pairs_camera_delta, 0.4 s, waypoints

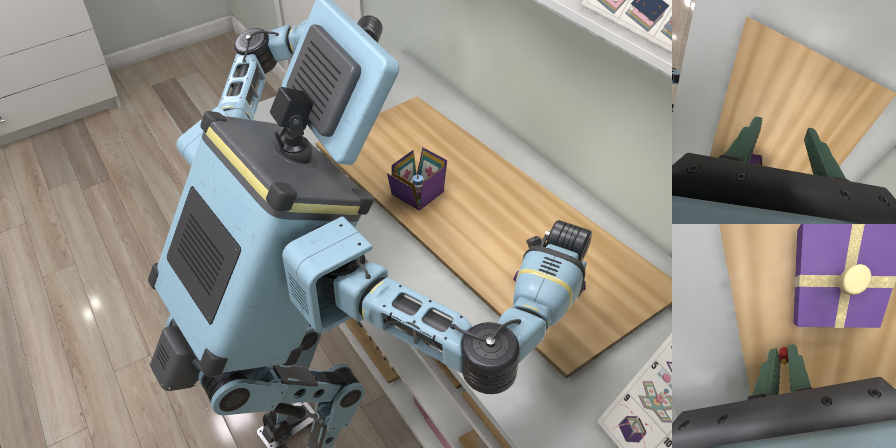R 471 181 1476, 9 71 70, 72 -53 45, 13. L 102 -342 1905, 10 71 70, 72 -53 44, 57. Base. Camera 1267, -8 -71 -70

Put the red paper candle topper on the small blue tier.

R: position x=-79 y=-135 z=+51 rotation rx=-0.1 ry=+0.0 rz=+0.1 grip=-3 | L: position x=+0 y=+0 z=+0 | base forward=+0 left=+0 turn_left=+0.0
